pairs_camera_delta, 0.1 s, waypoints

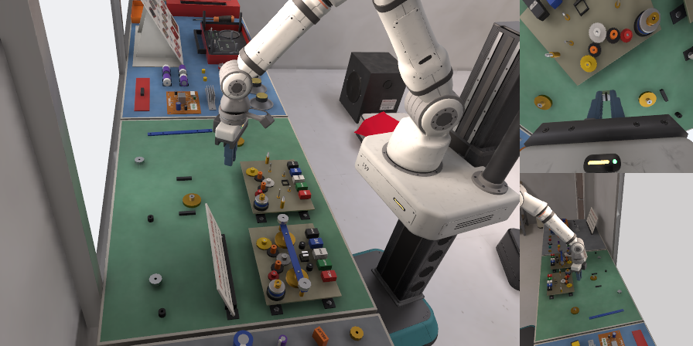R -77 -37 1063, -10 77 63, -30 58 -76, 13. Base. Camera 730, 10 -77 -63

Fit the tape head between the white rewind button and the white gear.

position x=+51 y=+4 z=-5 rotation rx=+0.8 ry=-7.4 rz=-6.7 grip=-12 | base forward=-1 left=+0 turn_left=+0.0
